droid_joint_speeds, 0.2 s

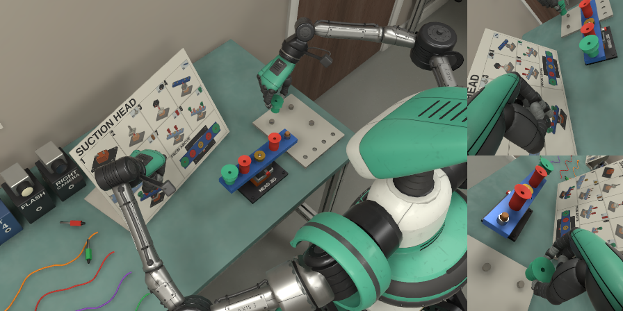R joints 99 47 -90 90 119 -67 -51, 516 -108 975, 0 0 -100, 2 100 0, 18, tips 15 23 124, 15 67 125, 7 45 62, -10 43 56, -22 41 51. L joints 55 64 -20 97 99 -93 -38, 485 324 1051, 1 1 -100, -46 89 0, 0, tips 21 -45 81, 18 -48 125, 6 -43 75, -10 -41 66, -22 -39 60. Torso joints 237. Base. Camera -102 610 2099, 41 -37 -83, -68 -74 -1

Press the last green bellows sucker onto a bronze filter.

[0.11, -0.21, 0.17, -0.06, 0.32, -0.67, -0.67, 0.97, 0.000, 0.000, 0.000, 0.000, 0.000, 0.000, 0.000, 0.000, 0.000, 0.000, 0.000, 0.000, 0.000, 0.000, 0.000, -0.07, -0.10, -0.07, 0.74, -0.01, 0.16, 0.58, 1.00, 0.000, 0.000, 0.000, 0.000, 0.000, 0.000, 0.000, 0.000, 0.000, 0.000, 0.000, 0.000, 0.000, 0.000, 0.000, 0.001, 0.000, 0.000, 0.00]
